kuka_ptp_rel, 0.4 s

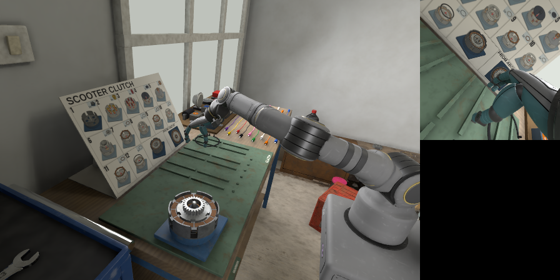R joints 152 -71 99 72 97 62 -50, 654 -79 871, 0 0 -100, 100 2 0, 60, tips 13 3 105, 18 75 105, 4 76 105. Torso joints 456. Base. Camera 303 620 1279, 35 -82 -45, -90 -42 7

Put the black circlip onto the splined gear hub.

PTP_REL {A1 0.18, A2 -0.93, A3 -1.17, A4 -0.16, A5 1.33, A6 0.97, A7 0.00}
GRIP(59.8)
SET_base({forward 0.0, left -26.6, turn_left 0.02})
